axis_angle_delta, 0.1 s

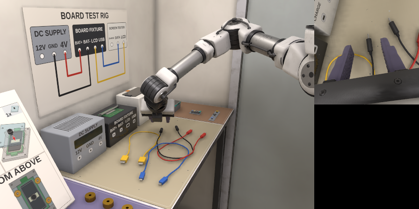R 740 1 64, 37 -61 -70, -85 -53 1, 46. Base. Camera 174 731 430, 59 -74 -32, -78 -62 0

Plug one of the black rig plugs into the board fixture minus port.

position: 0.3 -0.6 -0.5; rotation: 0.26 -0.33 -0.91 2.0
base: 0.0 0.0 0.0
